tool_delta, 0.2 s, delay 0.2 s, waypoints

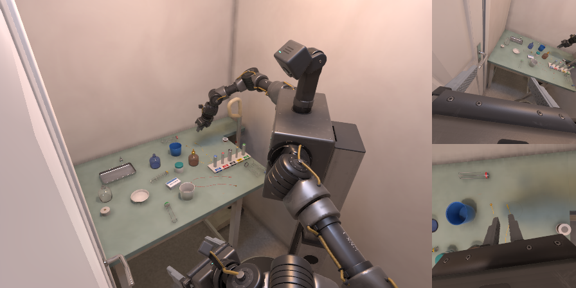R -83 894 1483, -34 88 32, 69 1 73, 20. L -45 600 386, -59 48 65, 73 -3 69, 110. Base. Camera 1037, 1 56 83, 100 -3 0

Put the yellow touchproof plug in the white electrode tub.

R485512548497500503500 L500500500 B500500501
